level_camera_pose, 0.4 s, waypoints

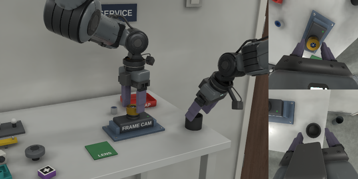R 217 410 955, -34 87 36, 73 0 69, 79. L 4 386 944, 0 100 0, 68 0 -74, 56. Base. Camera 1270, 1 33 94, 100 -2 0
R554602489466587536573500569079 L501597486500600500568500426056 B500500500

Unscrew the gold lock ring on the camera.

R555600488466587536573500569081 L501599486500600500568500426016
